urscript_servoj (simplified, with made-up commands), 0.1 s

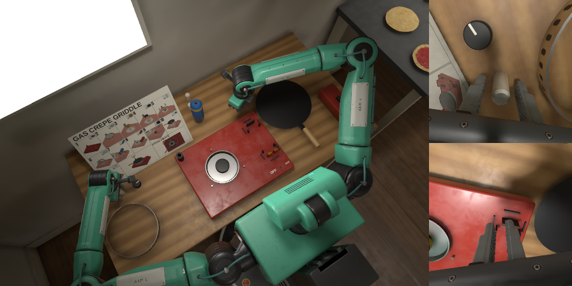R joints 123 33 -112 108 -65 79 -135, 527 -119 191, 0 0 -100, 38 -93 0, 15. L joints 109 73 -119 103 -87 79 -92, 532 473 34, -1 0 -100, -87 50 0, 42. Torso joints 599. Base. Camera 74 235 1280, 33 -16 -93, -52 -85 -4
right: servoj([2.1428, 0.5721, -1.9575, 1.8838, -1.1312, 1.3813, -2.3519])
right: rq_move(221)
left: servoj([1.9098, 1.2719, -2.0731, 1.7966, -1.5118, 1.3774, -1.6015])
left: rq_move(157)
set_torso([0.599])
set_base([0.000, 0.000, 0.0000])

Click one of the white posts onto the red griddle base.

left: servoj([1.9094, 1.2720, -2.0724, 1.7960, -1.5102, 1.3783, -1.6024])
left: rq_move(242)
set_base([0.000, 0.000, 0.0001])
